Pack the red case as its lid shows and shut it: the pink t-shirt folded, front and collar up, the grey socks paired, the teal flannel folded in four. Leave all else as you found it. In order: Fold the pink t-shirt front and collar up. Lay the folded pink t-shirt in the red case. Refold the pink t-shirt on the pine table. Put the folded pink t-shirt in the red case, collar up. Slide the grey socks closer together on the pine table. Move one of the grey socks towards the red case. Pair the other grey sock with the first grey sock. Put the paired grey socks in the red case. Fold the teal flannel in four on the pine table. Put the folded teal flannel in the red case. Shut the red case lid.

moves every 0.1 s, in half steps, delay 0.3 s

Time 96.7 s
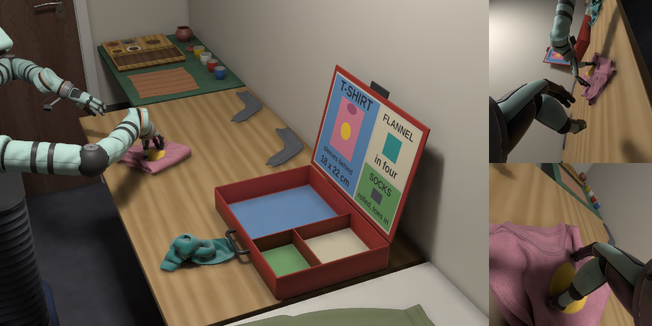C530 R416770726500600500537500593081t514494603i518589604m504590605e388721633 L366747759553582522422537551036t513485605i518437605m503436606e275726815

R509498488500526500500t499500500
R507500487500528500500
R505500487500528500500
R504498486500528500500m499499501
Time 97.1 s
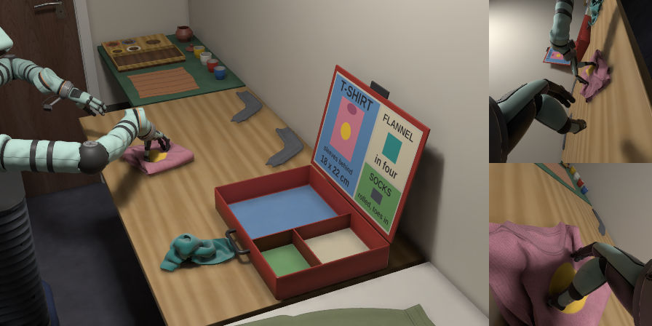C530 R419770724500600500555500583081t514494603i518589604m504590605e389719633 L366747759553582522422537551036t513485605i518437605m503436606e275726815

R504500485500528500500
R504500485498526499500
R504500485498526499500
R504500486500528500500m499499500
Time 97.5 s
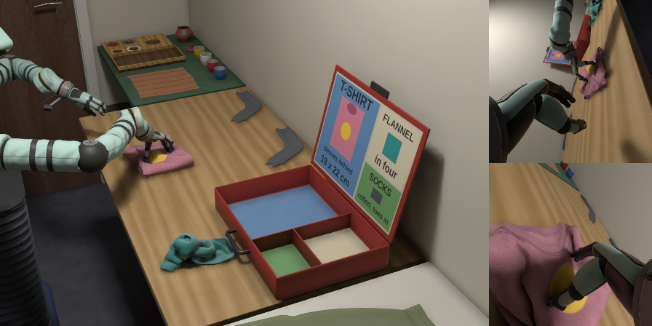C530 R421770722500600501571499570081t513494603i518589604m503590605e389718633 L366747759553582522422537551036t513485605i518437605m503436606e275726815

R504500486499528502500
R504500485500528500500
R504500485500528500500
R504500486500528500500
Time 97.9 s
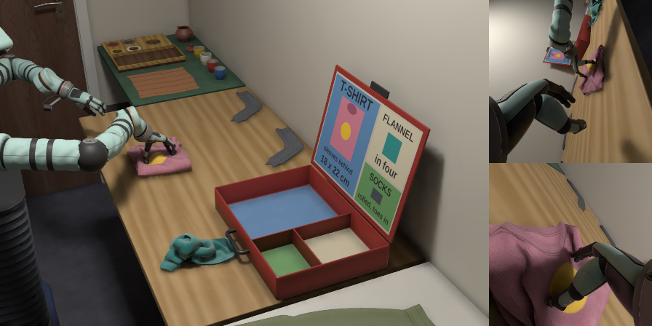C530 R422770720500600500584500555081t513495603i518589604m503589606e389717633 L366747759553582522422537551036t513485605i518437605m503436606e275726815

R504500486500526500500
R504500486500526500500
R504500485500528500500t501500500
R502500484498528501500m499500500
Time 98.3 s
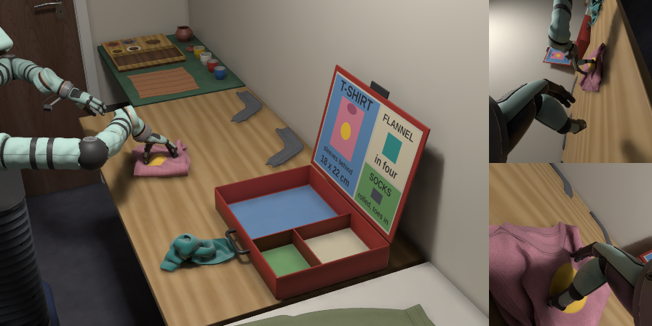C530 R423770717500600501593499536081t513494603i518589604m503589605e389716634 L366747759553582522422537551036t513485605i518437605m503436606e275726815

R502500486498528501500
R504500486500528500500
R504500485500528500500
R504500485500528500500
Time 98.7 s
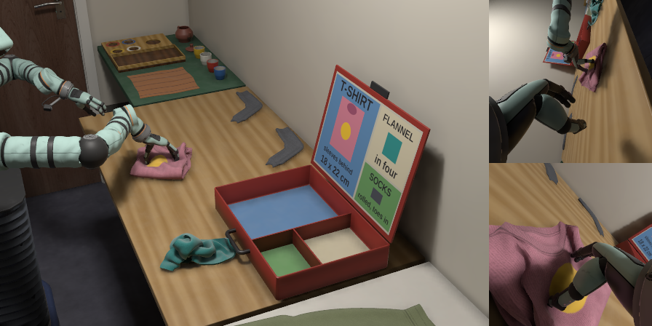C530 R424770714500600500599500517081t513494603i518589604m503590605e389715637 L366747759553582522422537551036t513485605i518437605m503436606e275726815

R504500486500528500500
R504500486500526500500
R504500486500526500500
R504500486500528500500e497492518
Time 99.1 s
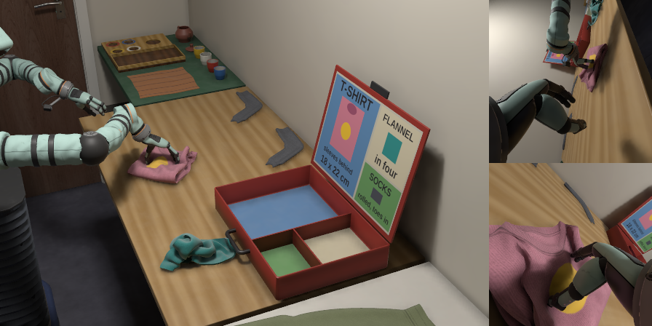C530 R425770712500600500600500496081t514494603i518589604m503590605e389714639 L366747759553582522422537551036t513485605i518437605m503436606e275726815

R504500485500528500500
R504500485500528500500
R504500485500528500500
R504500486499528502500
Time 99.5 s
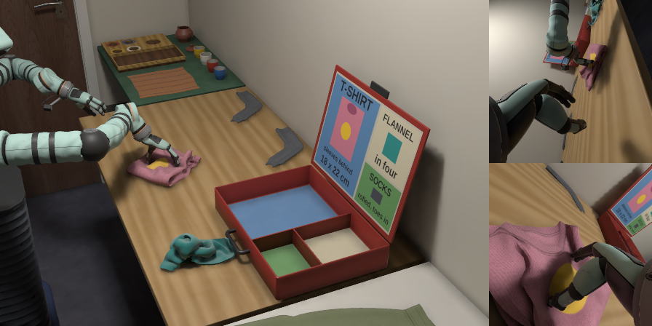C530 R426770709500600500597500477081t514494603i518589604m503589605e388713642 L366747759553582522422537551036t513485605i518437605m503436606e275726815

R504500486499528502500
R504500485500528500500m500501500
R502500484500526500500
R502500486500528500500
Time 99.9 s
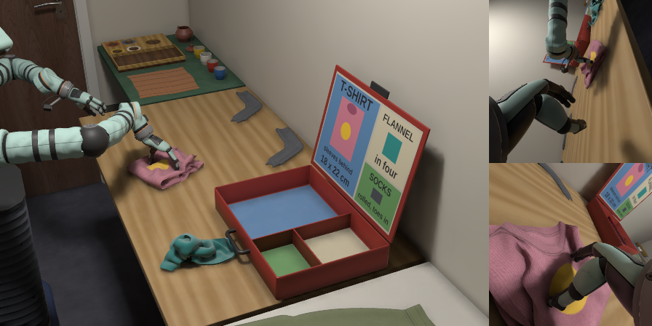C530 R427770707500600500590500457081t513494603i518589604m503589605e388712646 L366747759553582522422537551036t513485605i518437605m503436606e275726815

R504500486500528500500
R503498488500518500500
hold
hold
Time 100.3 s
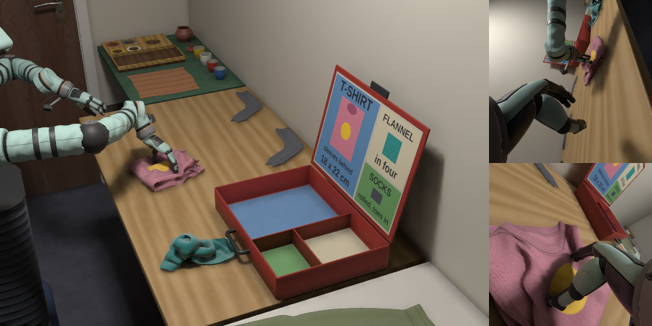C530 R428770704500600500580500440081t513494603i518589604m504590605e387711649 L366747759553582522422537551036t513485605i518437605m503436606e275726815

Rm499500500
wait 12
Rm500501500
hold
hold
hold
hold
R499500498
hold
hold
hold
hold
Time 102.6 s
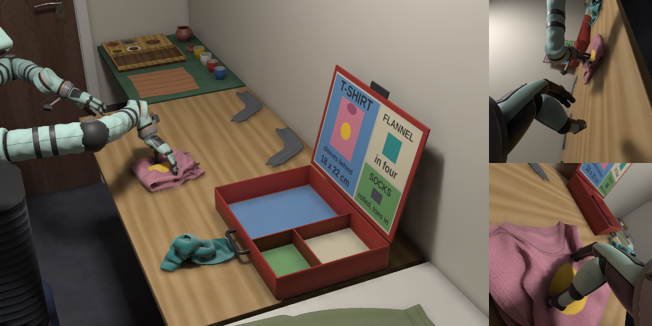C530 R428770704500600500577500436081t513494603i518589604m504590605e387710649 L366747759553582522422537551036t513485605i518437605m503436606e275726815

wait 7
Rt499500500
hold
hold
Rt501500500
hold
Ri500499500
hold
hold
hold
Rm499500500
hold
hold
Ri499500500m499500501
hold
hold
Ri501500500
hold
hold
Rm500501499
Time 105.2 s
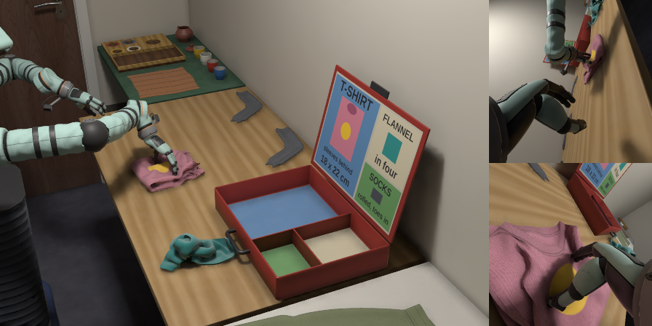C530 R428770704500600500577499436081t513494603i518589604m503590605e387710649 L366747759553582522422537551036t513485605i518437605m503436606e275726815

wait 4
R499488498502498501500t500502502i500497501m499499500 L501496498498500501500t500501500i500499500
R499474498502496501500t499505502i500492501m500494500 L501496496497500503500t500506500i500493500m500494500
R497458497500494500500i500492501 L501496496499500504500t500512500i500488500m500488500
R497448497500492500500t500503500m500494500 L501496498499500504500t500515500i500485500m500485500
R499448498500492500500t500505501i500497501m500498501 L499496498498500506500
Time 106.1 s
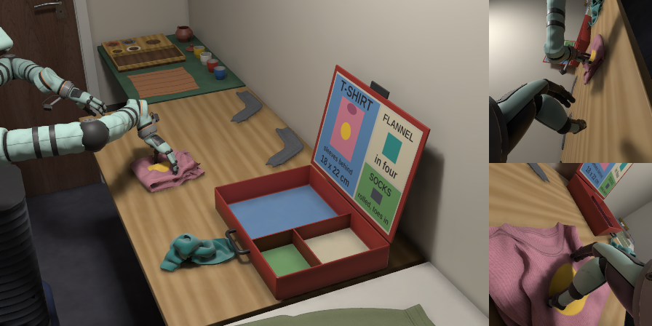C530 R428768704500600500578500437079t513495604i518585605m503588605e387709648 L366747758552583521422536550040t513487605i518435605m503435606e275725815

R499456498500492500500t500499500i500500501m500497500 L501496496498500506500
R499466498500484500500i500501500 L503496497498500506500
R496476499500474500500i500500499m500498500 L503496497496500507500
R495482497500472500500 L503496497496500507500
